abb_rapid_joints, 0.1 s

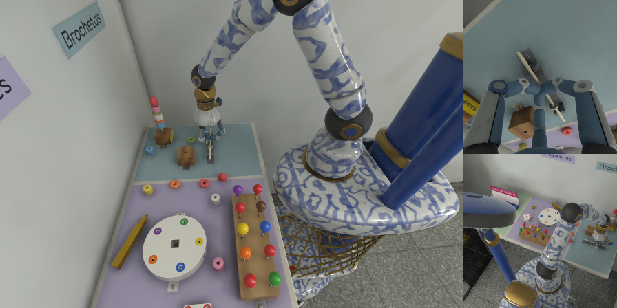R joints 15 29 -11 114 9 38 -153, 443 -175 25, 0 0 -100, -51 86 0, 1, tips 0 -8 132, 10 5 132, -6 2 133. Torso joints 519. Base. Camera 398 449 576, -5 -70 -71, -100 6 0
MoveAbsJ [15.3,28.8,-11.4,113.5,9.0,38.4,-153.0], vmax, fine, tool0;
g_MoveTo 0.7;
Set_thumb [0.0,-8.0,132.1];
Set_index [9.6,5.5,132.3];
Set_middle [-5.5,2.4,132.7];
Set_torso [519.3];
Set_base [0.0,0.0,0.0];

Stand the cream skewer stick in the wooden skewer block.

MoveAbsJ [12.3,25.4,-13.2,113.2,5.8,41.3,-149.2], vmax, fine, tool0;
g_MoveTo 0.0;
Set_thumb [0.0,-5.3,130.0];
Set_index [3.6,2.5,128.2];
Set_middle [1.1,-0.6,128.1];
Set_base [0.2,0.1,0.0];
